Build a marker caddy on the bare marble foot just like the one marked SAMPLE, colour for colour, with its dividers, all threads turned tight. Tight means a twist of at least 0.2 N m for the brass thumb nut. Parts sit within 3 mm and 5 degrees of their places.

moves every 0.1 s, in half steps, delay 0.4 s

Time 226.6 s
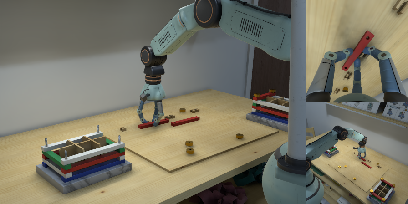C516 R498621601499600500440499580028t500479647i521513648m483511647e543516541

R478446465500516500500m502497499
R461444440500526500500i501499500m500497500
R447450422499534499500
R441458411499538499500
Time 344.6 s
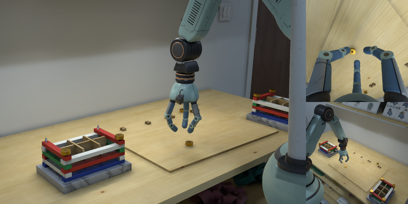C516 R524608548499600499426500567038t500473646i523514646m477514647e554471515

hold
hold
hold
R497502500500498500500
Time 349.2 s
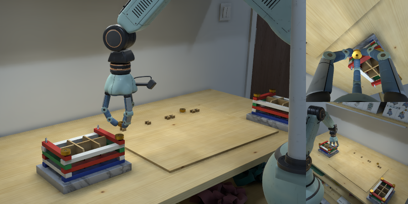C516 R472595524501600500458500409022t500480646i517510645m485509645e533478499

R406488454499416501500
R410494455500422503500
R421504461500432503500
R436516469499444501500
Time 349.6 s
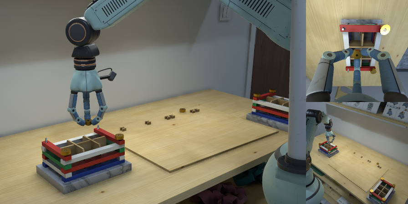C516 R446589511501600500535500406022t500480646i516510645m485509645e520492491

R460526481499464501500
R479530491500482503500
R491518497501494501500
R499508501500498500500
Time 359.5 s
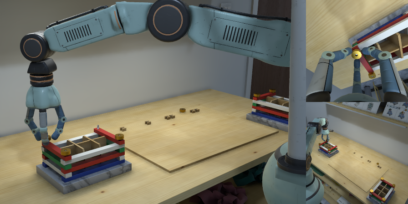C516 R424599502500600501594500465027t500479647i519510647m481511647e508519486

R500502500500614500500t500507499m504497497
R500500500500618500500t500506498i493497496m506496497
R500500500500620500500t500507498i492496497m507495497
R500500500500618500500t500508497i491496496m508494496
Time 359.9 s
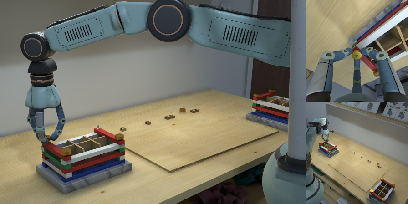C516 R424599502500600500575500434023t500479646i517508647m484510647e508519487

R501500499500618500500t500509496i490495495m509493495
R501500499500618500500t500509496i489494494m511493494
R501500499500618500500
R500500500500618500500
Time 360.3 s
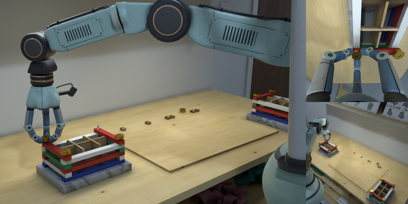C516 R424599502500600500507500400021t500481646i516509646m484510646e508519487

R500500500500616500500
R501500499500618500500
R501500499500618500500
R500500500500618500500
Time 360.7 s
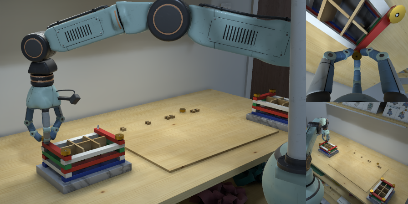C516 R424599502499600500419499441020t500482646i515509646m484510646e508519487

R500500500500618500500
R501500499500618500500
R501500499500618500500
R501500499500618500500
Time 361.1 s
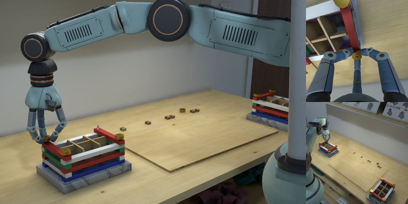C516 R424599502500600500401500515020t500482646i515509646m484511646e508519486

R501500499500616500500
R501500499500618500500i488494494
R501500499500618500500
R501500499500618500500i488495495
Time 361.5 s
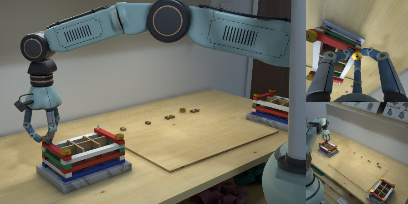C516 R424599502500600500459500591020t500482646i516509646m485511646e508519487

R501500499500616500500
R501500499501618499500
R501500499501616499500
R501500499500608500500
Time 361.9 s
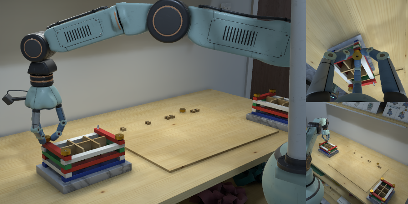C516 R424599502500600500536500593020t500482646i516509646m485511646e508519487

R501500499500570500500
hold
hold
R501500499500500500500
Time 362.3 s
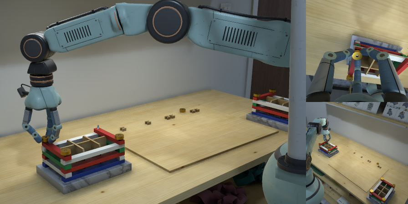C516 R424599502500600500598500520020t500482646i516509646m486511645e508519487

Rt500509496i487496494m509493495
hold
R501500499500496500500t500507497i490497496m507495497
R501498499500488500500t500502499i497499499m503498499
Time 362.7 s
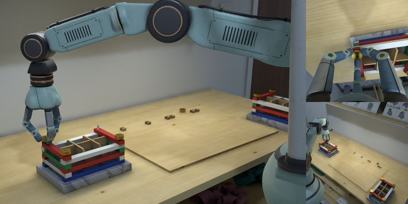C516 R424599502500600500600500500020t500482646i516509646m485510645e508519487

R501498499500472500500t500499500i501500500m499501500
R501498499500434500500t500497500i503501500m498502500
R501498499500400500500t500496500i504501500m497503500
R501498499500384500500i503501500m497502500
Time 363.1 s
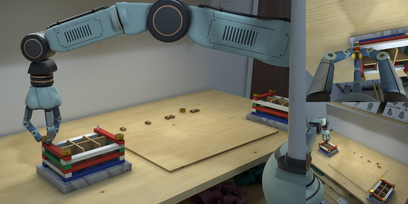C516 R424599502500600500600501502021t500482646i516510646m485510646e508519487

R500498500500380500500
R500500500499384499500t500499500i502501500
R500500500499384499500t500499500m498500500
R500500500500380500500
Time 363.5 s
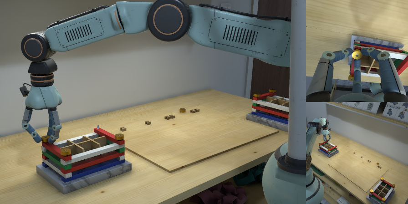C516 R425599502500600500583500555027t500478646i519511646m483512646e508518486

R500500500500380500500t500499500
R500500500500382500500m498500500
R500500500499382499500
R500500500499382499500
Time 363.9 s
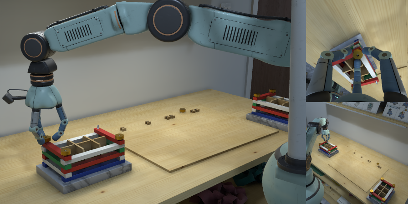C516 R425599502500600500521500598031t500476646i521512646m481512646e508519486

R500502500500382500500
R500500500500382500500
R500498500499382499500
R500500500499380499500
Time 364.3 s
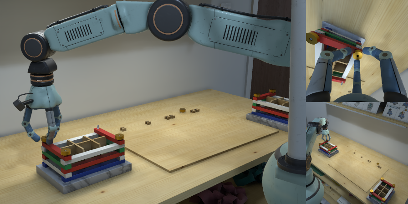C516 R424599502500600500436500577033t500476646i521512646m479512646e508519486

R500502500500382500500
R500500500500382500500
R500498500499382499500
R500500500499384499500
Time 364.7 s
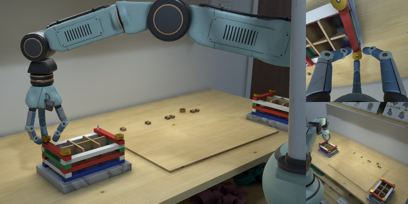C516 R424599502500600500401500487033t500476646i521512646m478512646e508519486

R500502500500384500500
R500500500500382500500
R500500500500380500500
R500500500500382500500
